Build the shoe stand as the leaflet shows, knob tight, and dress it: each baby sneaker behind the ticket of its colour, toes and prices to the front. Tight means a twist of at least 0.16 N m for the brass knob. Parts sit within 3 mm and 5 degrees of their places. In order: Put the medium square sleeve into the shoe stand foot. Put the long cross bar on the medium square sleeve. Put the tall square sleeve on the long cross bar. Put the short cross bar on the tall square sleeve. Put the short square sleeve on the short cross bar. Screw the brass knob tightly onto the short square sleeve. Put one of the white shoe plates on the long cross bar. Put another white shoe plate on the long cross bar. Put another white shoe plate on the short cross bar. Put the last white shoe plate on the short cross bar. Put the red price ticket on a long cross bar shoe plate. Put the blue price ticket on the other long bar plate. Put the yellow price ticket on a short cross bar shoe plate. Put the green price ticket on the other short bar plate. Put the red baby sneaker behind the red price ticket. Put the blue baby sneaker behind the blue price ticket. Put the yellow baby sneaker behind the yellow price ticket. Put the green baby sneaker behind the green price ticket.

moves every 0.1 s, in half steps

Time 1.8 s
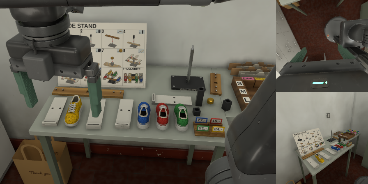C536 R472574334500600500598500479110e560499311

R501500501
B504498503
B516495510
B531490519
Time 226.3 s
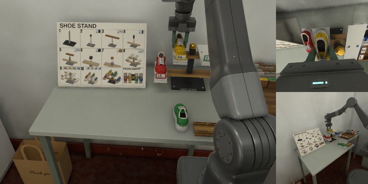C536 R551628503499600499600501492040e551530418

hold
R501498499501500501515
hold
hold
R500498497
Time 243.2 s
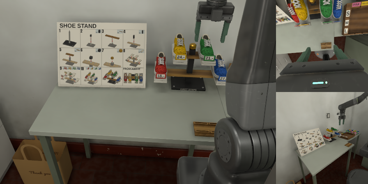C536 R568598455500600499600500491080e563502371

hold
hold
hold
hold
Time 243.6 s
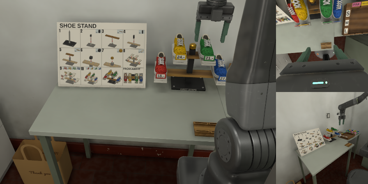C536 R568598455500600499600500491080e563502371

hold
hold
hold
hold
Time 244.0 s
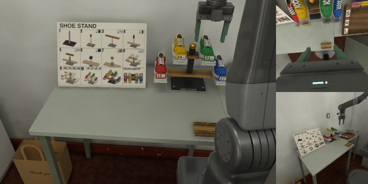C536 R568598455500600499600500491080e563502371

done
